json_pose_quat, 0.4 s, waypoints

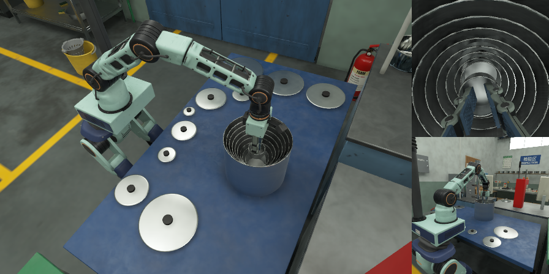R 649 76 150, 0 0 -100, 11 -99 0, 23. Base. Camera 866 -507 971, -39 51 -77, 85 51 -9
{"arm": {"position": [0.649, 0.076, 0.150], "rotation": [0.000, -0.998, -0.057, 0.001], "gripper": 0.023}, "base": [0.000, 0.000, 0.000]}

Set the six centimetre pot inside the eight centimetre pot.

{"arm": {"position": [0.649, 0.076, 0.084], "rotation": [0.000, -0.998, -0.057, -0.001]}}
